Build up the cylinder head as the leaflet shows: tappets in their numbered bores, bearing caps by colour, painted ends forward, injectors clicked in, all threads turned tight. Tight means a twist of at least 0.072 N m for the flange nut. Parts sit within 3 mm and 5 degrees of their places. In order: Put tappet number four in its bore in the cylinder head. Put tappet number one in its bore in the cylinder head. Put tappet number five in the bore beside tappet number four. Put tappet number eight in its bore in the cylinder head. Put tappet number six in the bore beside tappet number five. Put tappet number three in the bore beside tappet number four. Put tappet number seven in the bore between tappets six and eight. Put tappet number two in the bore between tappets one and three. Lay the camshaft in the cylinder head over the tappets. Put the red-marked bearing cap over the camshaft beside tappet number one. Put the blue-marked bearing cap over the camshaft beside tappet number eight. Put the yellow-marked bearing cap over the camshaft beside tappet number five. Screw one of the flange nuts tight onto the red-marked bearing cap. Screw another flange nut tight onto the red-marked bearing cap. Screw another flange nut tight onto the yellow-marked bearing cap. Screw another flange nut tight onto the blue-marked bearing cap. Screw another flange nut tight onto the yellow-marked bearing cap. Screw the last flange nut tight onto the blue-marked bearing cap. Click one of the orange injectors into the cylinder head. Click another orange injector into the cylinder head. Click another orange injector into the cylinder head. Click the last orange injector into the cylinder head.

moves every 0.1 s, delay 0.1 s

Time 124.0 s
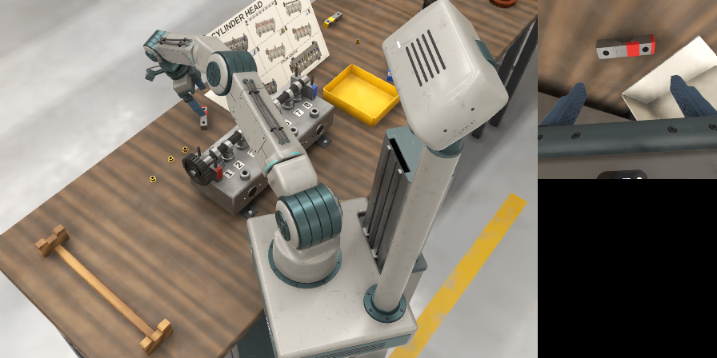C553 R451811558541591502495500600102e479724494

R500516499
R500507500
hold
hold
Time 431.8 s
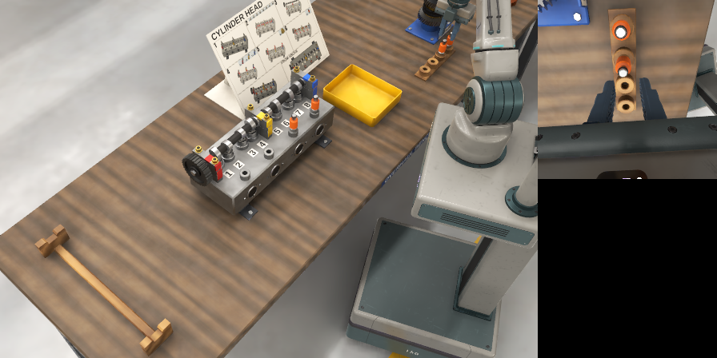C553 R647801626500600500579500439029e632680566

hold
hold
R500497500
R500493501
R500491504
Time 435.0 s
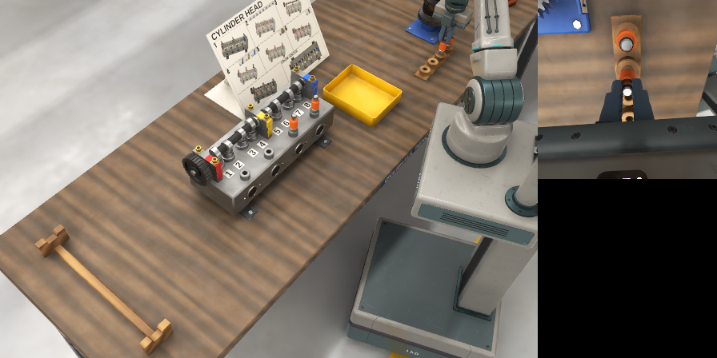C553 R647805629500600500579500438011e632682568

R478471480
R467476470
R462479465
R461480464
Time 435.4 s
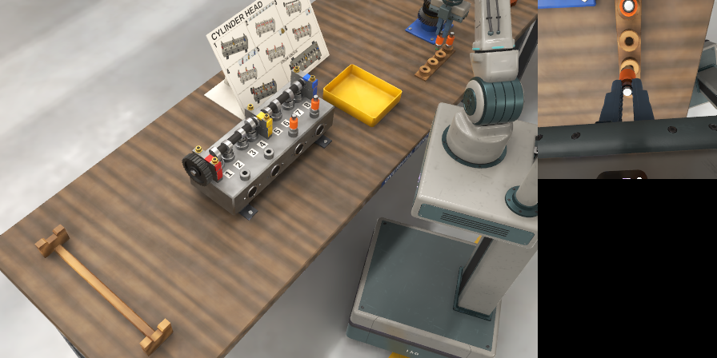C553 R639795621500600500579501438011e627674560

R461481464
R461482464
R461482464
R461482464
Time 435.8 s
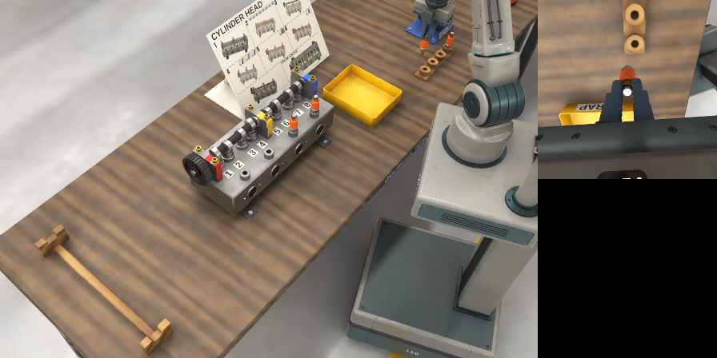C553 R620786604500600500579501438011e618662542

R461482464
R462483464
R461484464499500499500
R461484464
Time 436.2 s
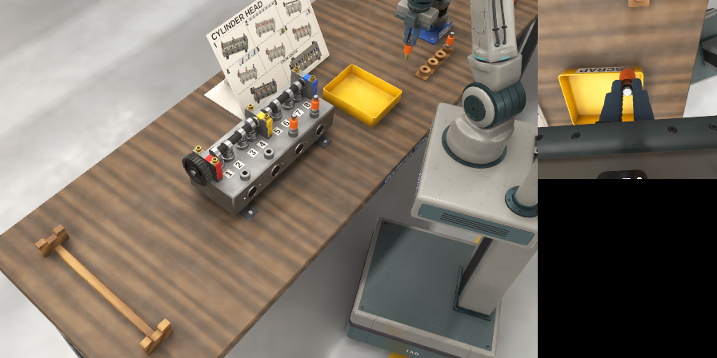C553 R603779589500600500579500438011e614655528

R460484464500500500500
R461485464
R461485464
R461486464
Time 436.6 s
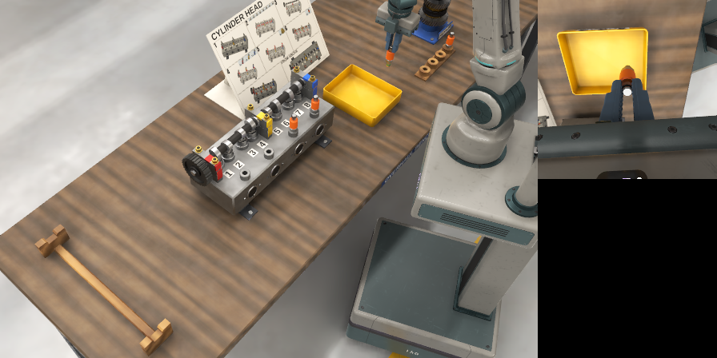C553 R586772574500600500579500438011e614652516

R460486464
R460486464
R460487464
R460488464500500500500
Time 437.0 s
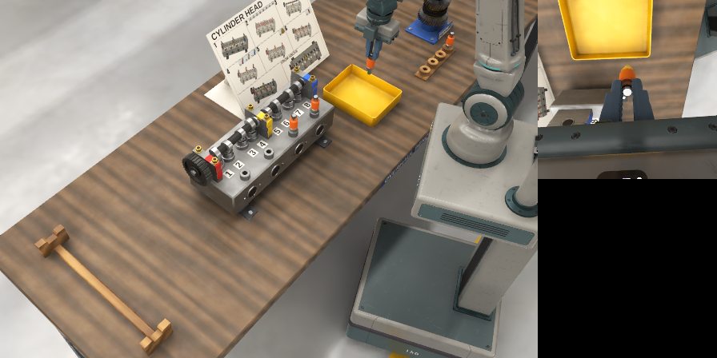C553 R571767561500600500579500438011e614650510

R460488463
R460489463
R459490463
R459491463
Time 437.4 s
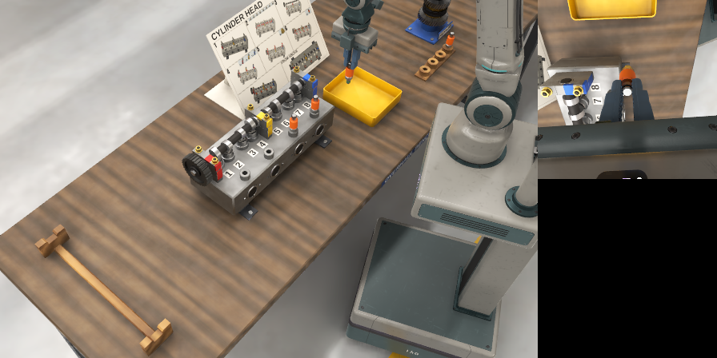C553 R554762545500600500579500438011e611650505

R459492463e485504497
R459493463
R459495464
R459496463
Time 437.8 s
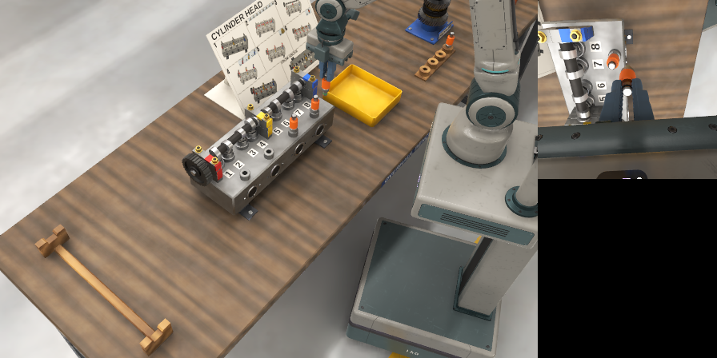C553 R536759530500600500579500438011e605652503

R459498463
R459501463
R459506463
R460511463
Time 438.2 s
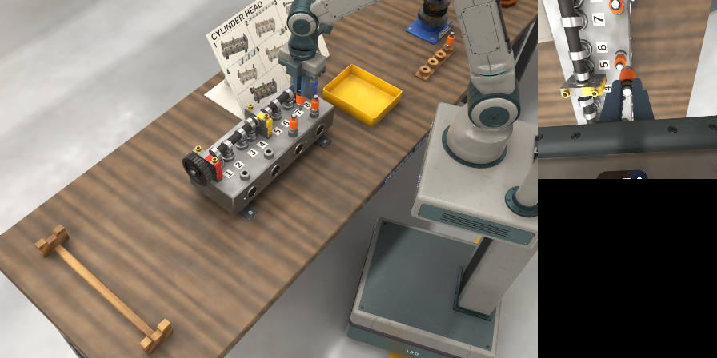C553 R516758512500600500579499438011e590658500

R463520466
R469528471
R479533482
R489532491
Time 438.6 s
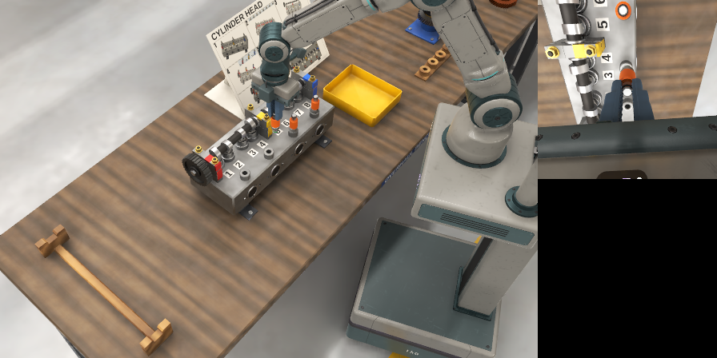C553 R502768499501600500579499438011e577666496

R497524497
R500515500
R501507501
hold
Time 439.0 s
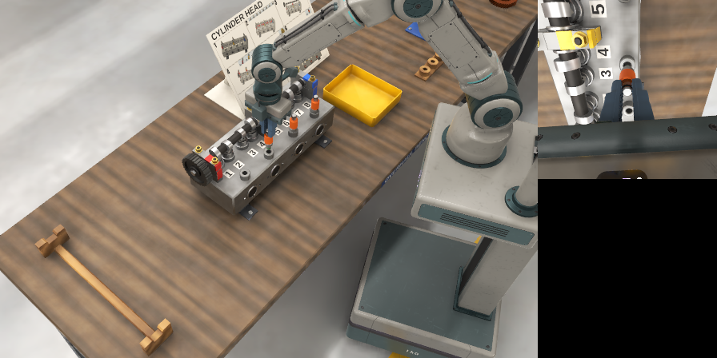C553 R500777497500600499579500438011e573669496

hold
R500499500
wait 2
R500501500
R500502499501500500500
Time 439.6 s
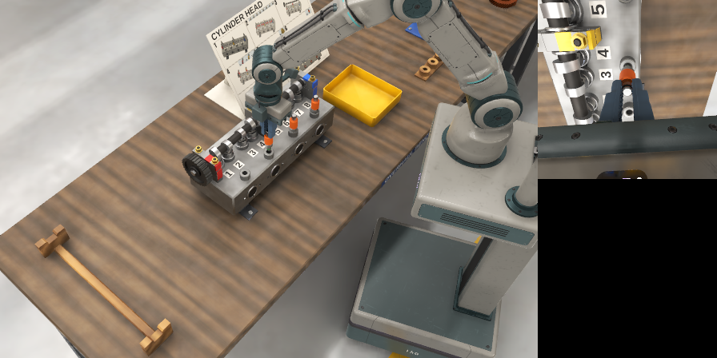C553 R500777497500600499579500438011e573669496

R500504499
R501505500
R501506500
R500506500
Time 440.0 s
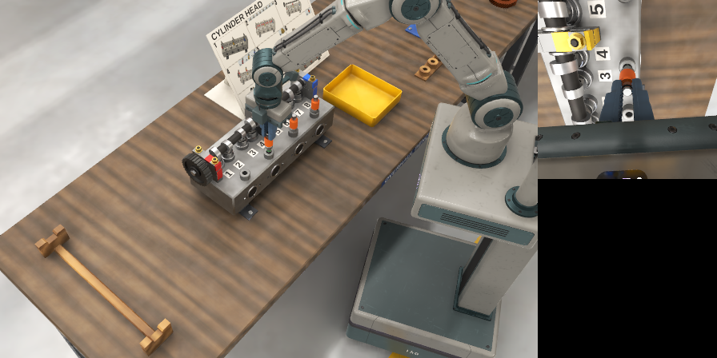C553 R500779497500600500579500438011e572670495

R500506500
R500505500
R500505500
R500505500
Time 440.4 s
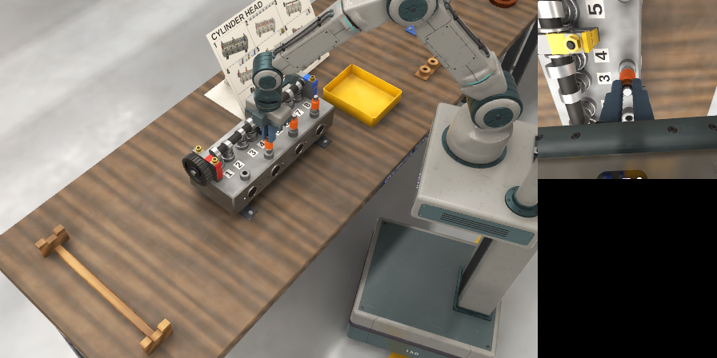C553 R500782497500600500579500438011e571671495

R500506500
R500506500
R500508500
R500510500e496504505
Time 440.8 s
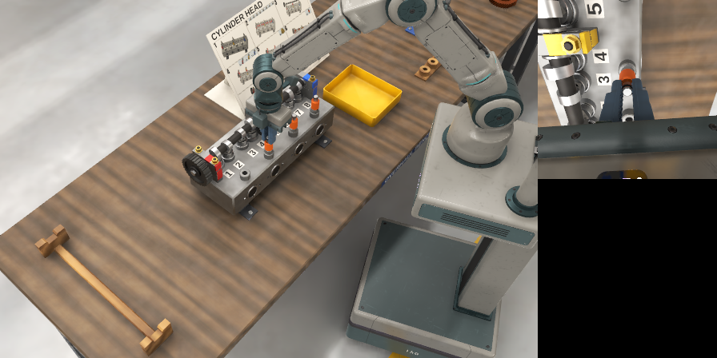C553 R500783497500600500579501438011e571671495

R500512500e495505505
R500513500e494505502
R500514500e494506500
R499501500
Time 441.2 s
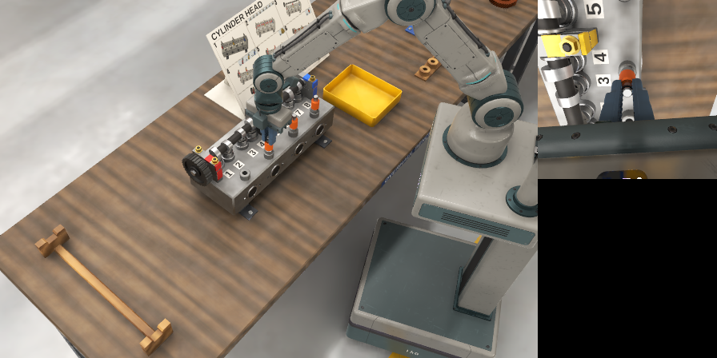C553 R500783497499600500579501438011e570672496

hold
hold
hold
hold
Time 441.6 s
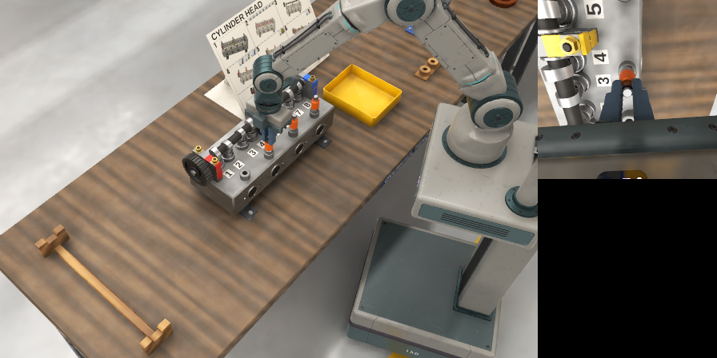C553 R500783497500600500579500438011e570672496

hold
R500499500
R500498500
hold
hold
hold
R500500500
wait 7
R500500500500500500512
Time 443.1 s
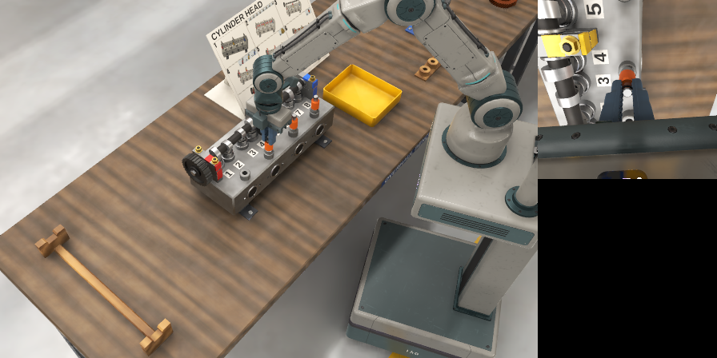C553 R500783497500600500579500438011e570671496

hold
hold
hold
R500498500
R500490500
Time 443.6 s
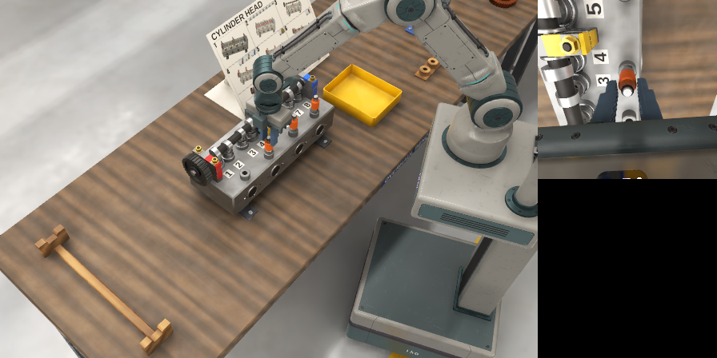C553 R500783497500600500579500438023e571671496

R501482501500499500500
R506478506500496500500
R514479513500493500500
R526484524499490500500
